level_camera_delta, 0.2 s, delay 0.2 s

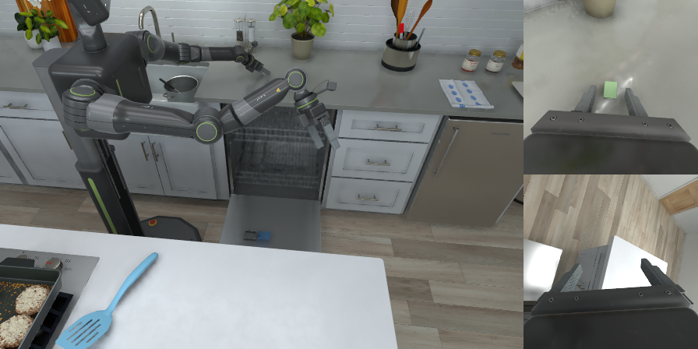R 187 647 812, 45 77 -45, 22 -59 -78, 110. L 8 911 1800, 62 65 44, 58 -1 -81, 53. Camera 1853, 0 69 73, 100 1 0

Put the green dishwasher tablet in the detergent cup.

R499500499 L504512503500500500494
